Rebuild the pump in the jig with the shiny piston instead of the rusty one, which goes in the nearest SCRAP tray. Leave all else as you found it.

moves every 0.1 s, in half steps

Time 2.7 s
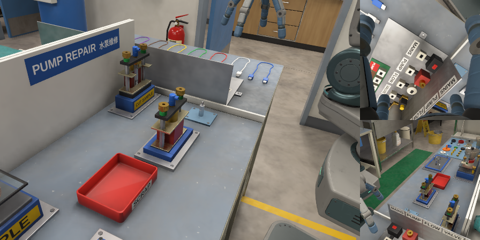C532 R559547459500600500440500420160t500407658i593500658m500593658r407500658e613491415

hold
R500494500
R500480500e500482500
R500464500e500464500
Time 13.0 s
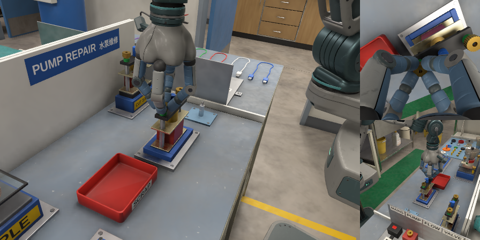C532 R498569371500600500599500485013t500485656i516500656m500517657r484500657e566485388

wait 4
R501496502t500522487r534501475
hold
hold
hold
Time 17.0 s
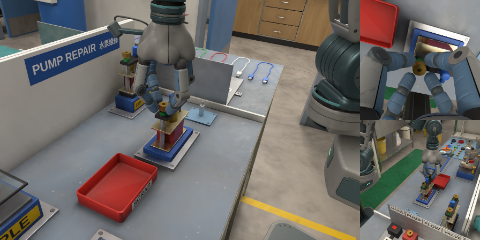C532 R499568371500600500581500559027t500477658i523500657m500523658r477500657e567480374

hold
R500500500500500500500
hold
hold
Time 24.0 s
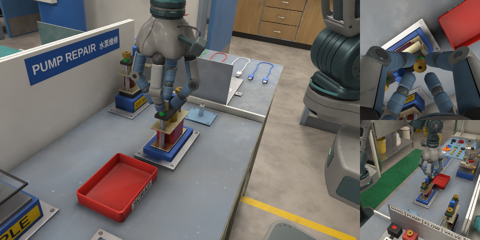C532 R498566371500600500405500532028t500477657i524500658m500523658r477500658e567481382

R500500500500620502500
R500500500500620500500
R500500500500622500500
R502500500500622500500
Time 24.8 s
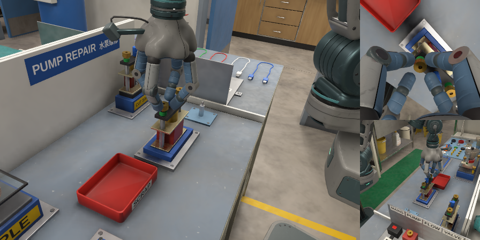C532 R498566371500600500550500587028t500477657i524500658m500523658r477500658e567480376

R500508500502582500500
R500510500502546500500
R500508500500518500500
hold
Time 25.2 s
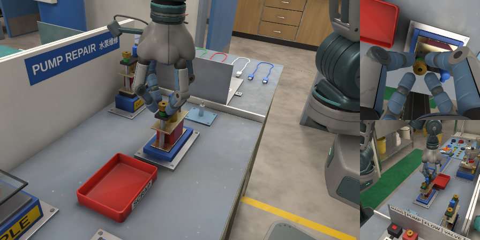C532 R498568371500600500581500559028t500477657i524500658m500523658r477500658e567480374

R500500500500500500500
hold
Rt500505500i494500500m500495500r505500500
hold
R500500502500498500500t500505500i494500500m500495500r505500500
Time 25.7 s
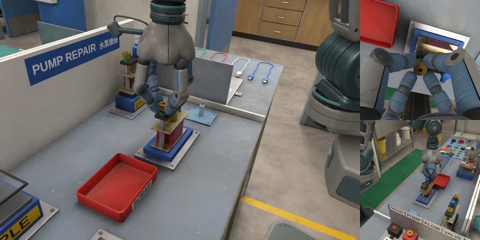C532 R498568371500600500581500559020t500481657i519500658m500520658r480500658e567480374

R500500502500496500500t500505500i494500500m500495500r506500500
R500500500500494500500t500501500i499500500m500495500r506500500
R502500500500486500500t500505497i491500495m500491495r509500495
R500502500500472500500t500511494i482500490m500483490r517500490
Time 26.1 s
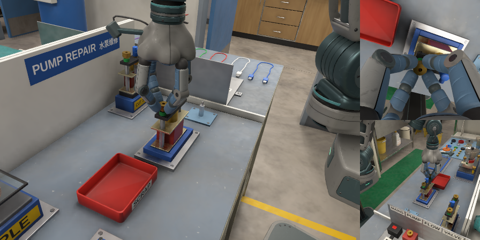C532 R498568371500600500576500565016t500482657i518500658m500517658r483500658e567480375

R500502500500436500500t500516491i474500484m500476485r524500484
R500498500500400500500t500515492i476500486m500477487r523500486
R500498500500382500500m500478487
R500498500500378500500
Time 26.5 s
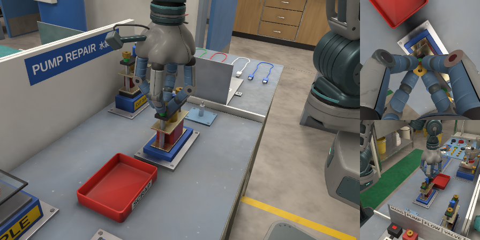C532 R498568371500600501514499599014t500484656i517500657m500517657r484500657e567480377

R500498500498376500500
R500498500498376500500
R500498500500378500500
R500498500500378500500
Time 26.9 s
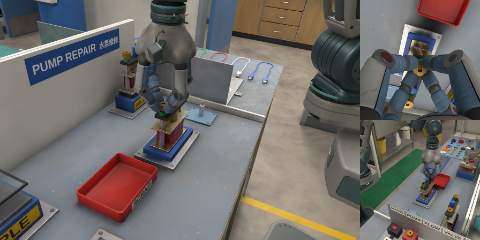C532 R498568371500600500431499572014t500484656i517500657m500517657r484500657e567481380

R500498500500378500500
R500498500500378500500
R500498500500378500500
R500498500500376498500
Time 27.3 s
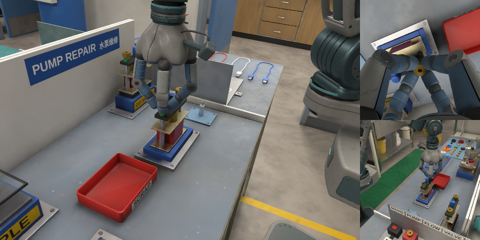C532 R498568371500600500400500491014t500484656i517500657m500517657r484500657e567481383

R500498500500376500500
R500498500500378500500
R500498500500378500500
R500498500500378500500
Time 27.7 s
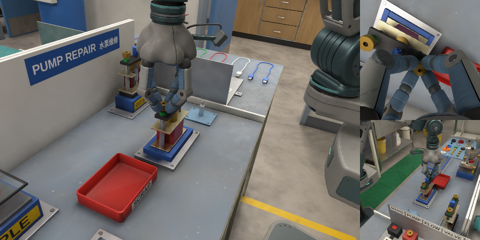C532 R498568371500600500445500417014t500483656i517500657m500517657r484500657e566482385

R500498500500378500500
R500498500500376500500
R500498500500376500500
R500498500500378500500
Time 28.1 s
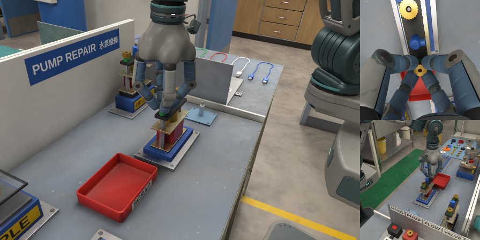C532 R498568371500600500531500405014t500484656i517500657m500517657r484500657e566483387

R500498500500378500500
R500498500500378500500
R500498500500378500500
R500498500500386500500
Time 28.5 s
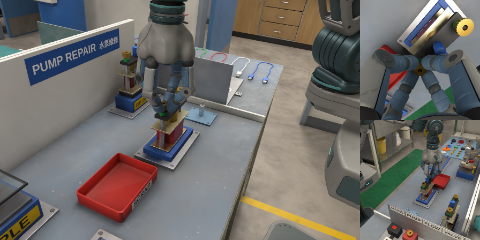C532 R498568371500600500593500464014t500484656i517500657m500517657r484500657e566484388

R500498500500426500500
R500498500500472502500
hold
R500498500500500500500
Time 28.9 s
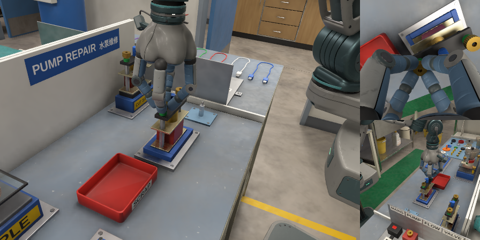C532 R498568371500600500599500486014t500484656i517500657m500517657r484500657e566485388

hold
hold
R500498500500502500500t500510495i482500490m501483491r517500490
R500496500500506500500t500503498i494500497m500494497r506500497
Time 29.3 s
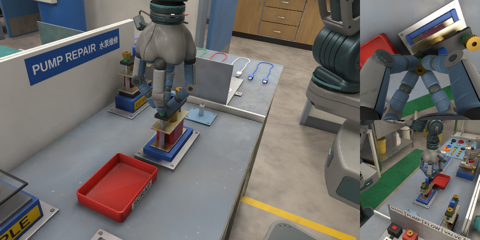C532 R498568371500600500599500485014t500483657i517500657m500517657r483500657e566485388

R500490500500514500500t500499500i501500500m500501500r499500500
R500486500500530502500t500497500i503500500m500503500r497500500
R502488500500564502500t500496500i504500500m500504500r496500500
R502496500500598500500t500497500
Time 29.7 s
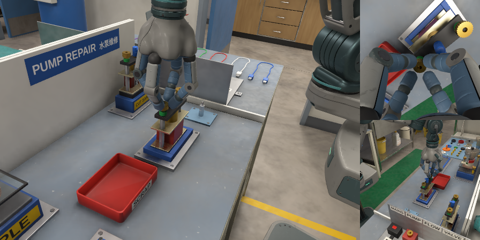C532 R499566371499600500588501452022t500479657i520500658m500520657r480500657e567484388

R500500500500616498500t500497500i504500500m500503500r496500500e499502498
R500500500500620500500t500498501m500502500
R500500502500622500500
R500500500500622500500m500501500
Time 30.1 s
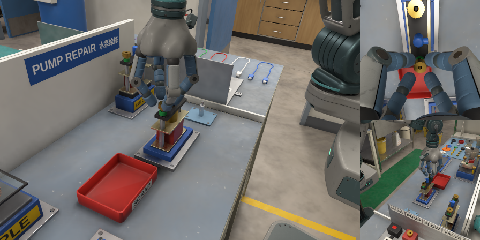C532 R498566371500600500519500402027t500477658i523500658m500523657r477500657e567484387

R500500500500620500500
R502500500500620500500
R502500500500620500500
R500500500500620500500
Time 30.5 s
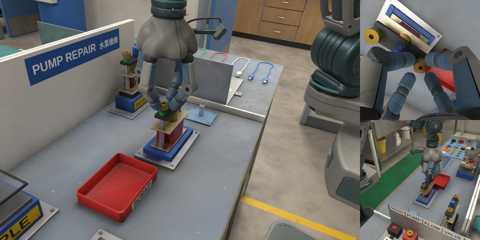C532 R498566371500600500436500423027t500477658i524500658m500523657r477500657e567482385

R500500500500620500500
R500498500500620500500
R500500500500620500500
R500500500500620500500
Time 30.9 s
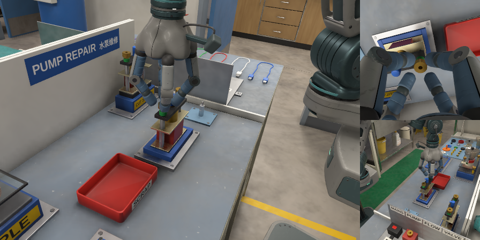C532 R498566371500600500400500500027t500477658i524500658m500523657r477500657e567482383

R500500500500620500500
R500500500500620500500
R500500500500620500500
R500500500500620502500
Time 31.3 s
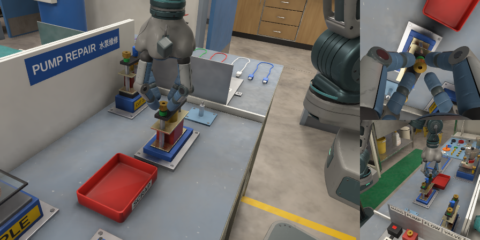C532 R498566371500600500436500577027t500477658i524500658m500523657r477500657e567481380

R500500500500620502500
R502498500500620500500e502498492
R500498500500620500500
R500500500500620500500
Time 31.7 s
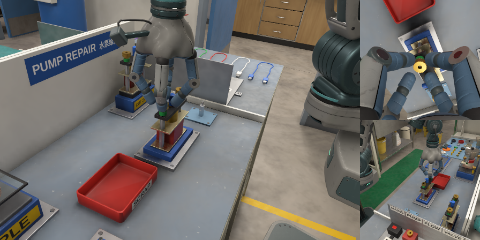C532 R498566371500600500519500598027t500477658i524500658m500523657r477500657e567480378

R500502500500620500500
R500506500500614500500
R500508500500582500500
R500510500500546500500
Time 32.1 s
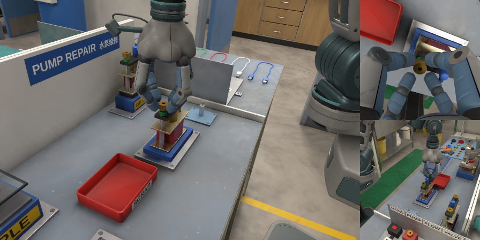C532 R498567371500600500578500563027t500477658i524500658m500523657r477500657e567480375

R500506500500520500500
hold
hold
Rt500505500i495500500m500495500r505500500
R500502500502498500500
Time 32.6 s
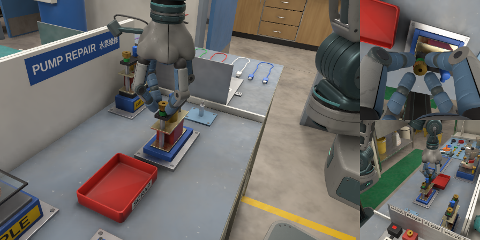C532 R498568371500600500581500559025t500478658i523500658m500522657r478500657e567480374

R500502500502496500500t500506500i495500500m500495500r505500500
R500500500500492500500t500506500i495500500m500495500r505500500
R502500500500486500500t500501500i495500500m500499500r505500500
R502500500500474500500t500504498i495500498m500495498r505500498
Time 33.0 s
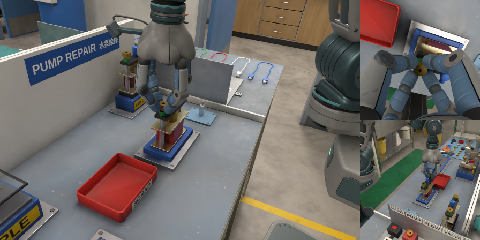C532 R498568371499600500577500564017t500483659i518500658m500519658r482500658e567480374

R502500500500436500500t500510494i487500492m500486492r513500492
R500500500500400500500t500516491i478500486m500478487r521500487
R500500502500382500500t500516491i476500486m500476486r522500486
R500498502500378498500i477500487m500477487
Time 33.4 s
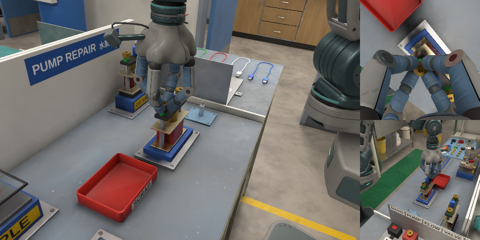C532 R498568371499600500525500597014t500484657i517500657m500517657r484500657e567480377

R500498502500376498500
R500498500498376500500
R500498500498378500500
R500498500500378500500
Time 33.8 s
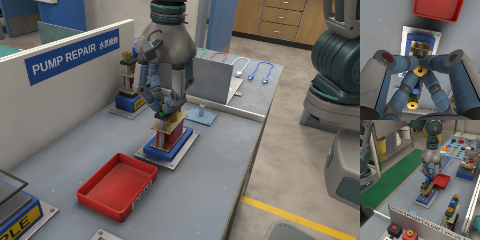C532 R498568371500600500440500580013t500484657i517500657m500517657r484500657e567481380

R500498500500378500500
R500498500500376500500
R500498500500376500500
R500498500500378500500
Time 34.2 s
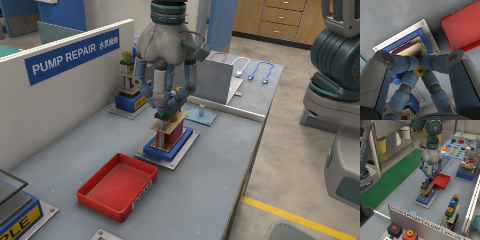C532 R498568371500600500400500502013t500484657i516500657m500517657r484500657e567482383

R500498500500378500500
R500498500500378498500
R500498500500378498500
R500498500500376500500
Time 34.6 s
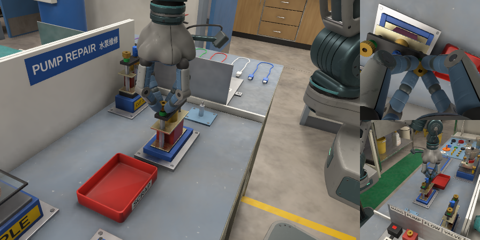C532 R498568371500600500436500423013t500484657i516500657m500517657r484500657e566483385

R500498500500376500500
R500498500500378500500
R500498500500378500500
R500498500500378500500
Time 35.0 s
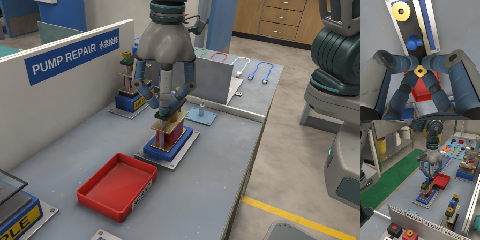C532 R498568371500600500520500402013t500484657i517500657m500517657r484500657e566484386

R500498500500378500500
R502498500500376500500
R502498500500376500500
R502498500500386500500
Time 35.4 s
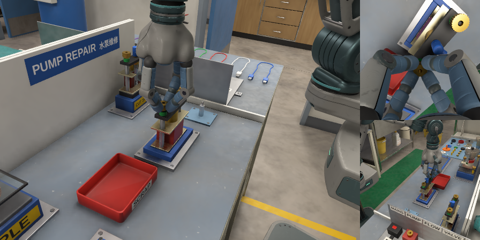C532 R498568371500600500589500455013t500484657i516500657m500517657r484500657e566485388

R502498500500428500500
R502498500500472500500
hold
hold
